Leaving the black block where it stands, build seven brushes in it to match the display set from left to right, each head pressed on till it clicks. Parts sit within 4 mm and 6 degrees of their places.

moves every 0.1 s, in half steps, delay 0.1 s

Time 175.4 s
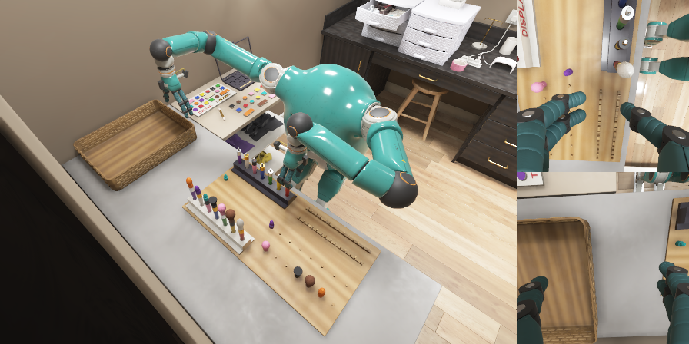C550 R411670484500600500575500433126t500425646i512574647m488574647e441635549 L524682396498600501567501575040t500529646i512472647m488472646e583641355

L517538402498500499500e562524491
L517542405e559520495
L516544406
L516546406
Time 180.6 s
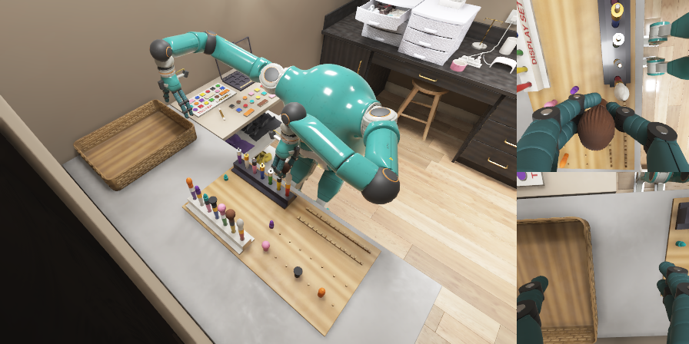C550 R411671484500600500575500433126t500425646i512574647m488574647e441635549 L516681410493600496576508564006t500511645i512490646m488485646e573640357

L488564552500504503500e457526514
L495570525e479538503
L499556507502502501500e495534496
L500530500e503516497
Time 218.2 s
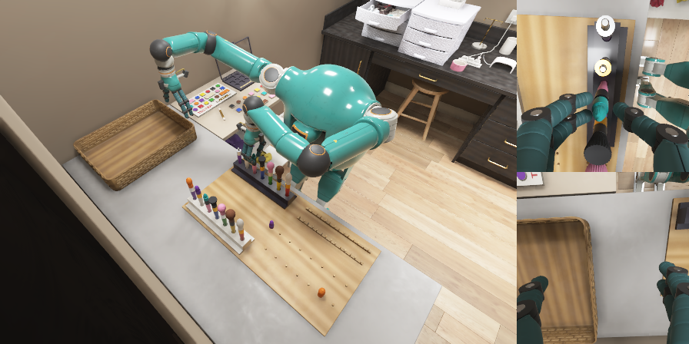C550 R411670484500600500575500433126t500425646i512574647m488574647e441636549 L490699441498600495567505574028t500523646i512478647m488478647e534644383

L498536499504500498500t500501500i500499500m500499500
L494550501504500498500
L492554504504500498500t500499500
L491552508506500499500
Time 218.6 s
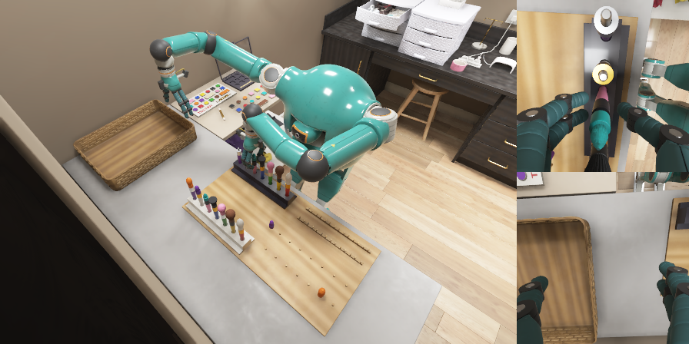C550 R411670484500600500575500433126t500425646i512574647m488574647e441635549 L489708441499600498567502574033t500526646i512476647m488475647e534649382

L488546508
L492534506
L499524502
L500518500
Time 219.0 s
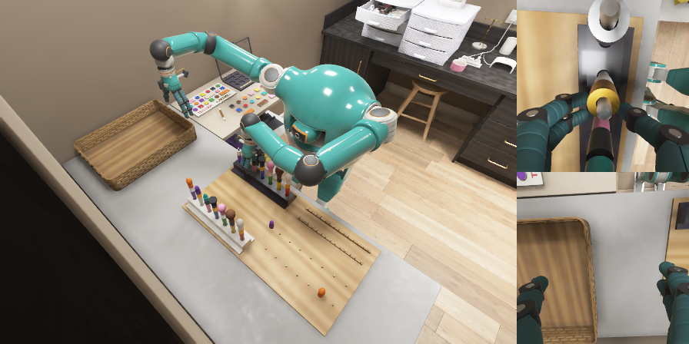C550 R411670484500600500575500433126t500425646i512574647m488574647e441635549 L487717443499600500567501575032t500525646i512476647m488476647e533655384

L500518500
L501524498501500498500
L501528498
L501530498
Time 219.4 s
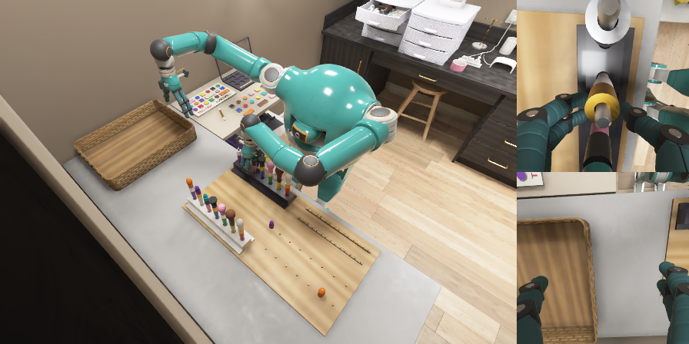C550 R411670484500600500575500433126t500425646i512574647m488574647e441635549 L487718443499600500567501574032t500525646i512476647m488476647e533656384

L501526498
L503528497
hold
hold
L503494497
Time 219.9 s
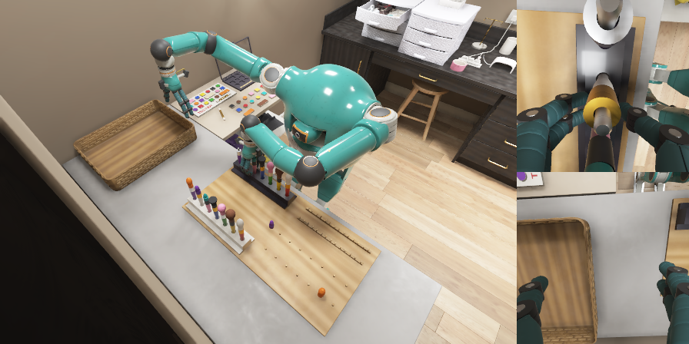C550 R412670484500600500575500433126t500425646i512574647m488574647e441635549 L487718443499600500567501574032t500525646i512476647m488476647e533657384

L503458497
L498418499
L500394500
L501390496
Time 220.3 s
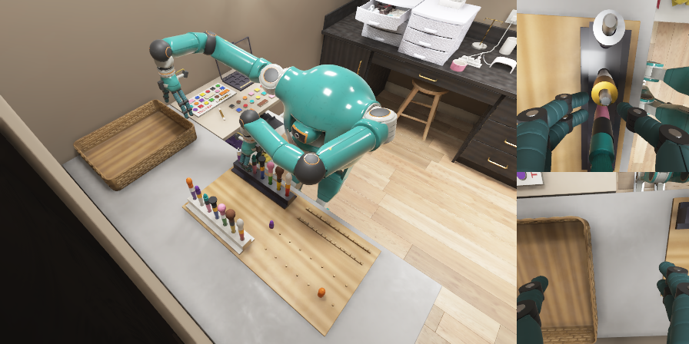C550 R411671484500600500575500433126t500425646i512574647m488574647e441636549 L487709443500600500567500574032t500525646i512476647m488476647e533651383

L503394484t500497500i500503500m500504500
L512410461t500493498i500505499m500505499
L521432437t500498500i500503500m500503500
L527474418t500492498i500507498m500506498
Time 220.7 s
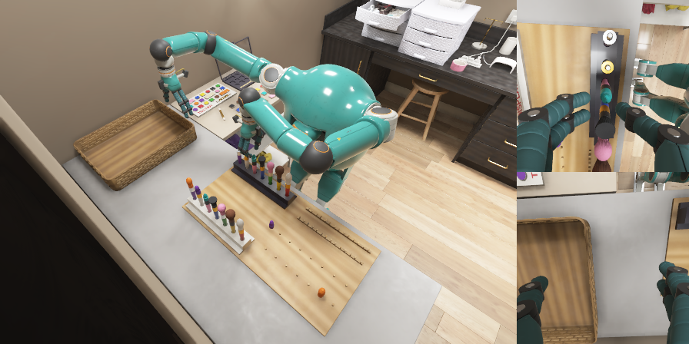C550 R411670484500600500575500433126t500425646i512574647m488574647e441635549 L488687439499600500567500574027t500522645i512478647m488478646e537639382

L528512407t500501501i500500501m500500501
L530538405i500499501m500499501
L530548408i500497501e565528447
L530552411m500499500
